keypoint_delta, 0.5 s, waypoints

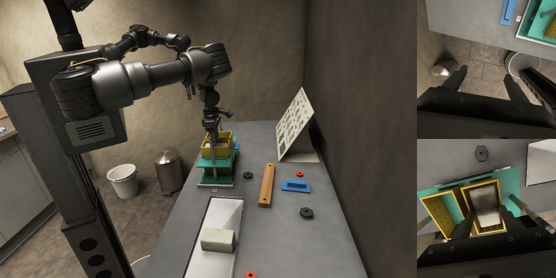R -33 493 978, 0 100 0, -21 0 -98, 60. L -145 370 1347, 0 100 0, -21 0 -98, 82. Base. Camera 1486, -6 44 90, 99 13 0

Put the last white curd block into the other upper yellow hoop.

R518476461 L500500500 B500500500
